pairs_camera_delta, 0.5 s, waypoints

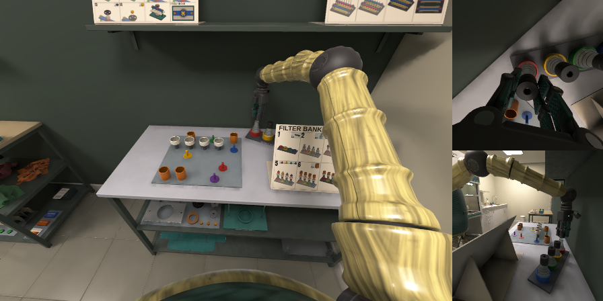R 196 -216 1019, 0 76 65, 52 55 -65, 34. Base. Head -13 40. Camera 644, 0 -76 -64

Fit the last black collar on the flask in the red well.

position x=-1 y=+0 z=-1 grip=-8 | base forward=+0 left=+0 turn_left=+0.0
